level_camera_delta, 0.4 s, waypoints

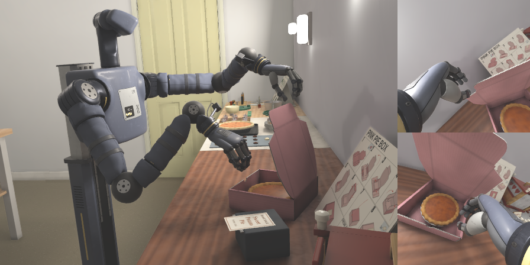R 108 356 1137, 23 97 12, 80 -12 -59, 19, tips 15 31 124, 21 64 125, 4 65 125, -13 66 122, -28 68 109. L 293 158 1242, 24 90 -37, -78 40 47, 21, tips 15 -29 125, 21 -65 125, 4 -66 126, -12 -66 121, -28 -68 109. Base. Camera 1298, -1 21 98, 100 7 0

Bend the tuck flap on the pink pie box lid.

R499565544488496506503t500497501i500501500m500501500r500500500l500500500 L474521444504501488501t500501500i500500500m500500500r500500500l500500500 B500500500
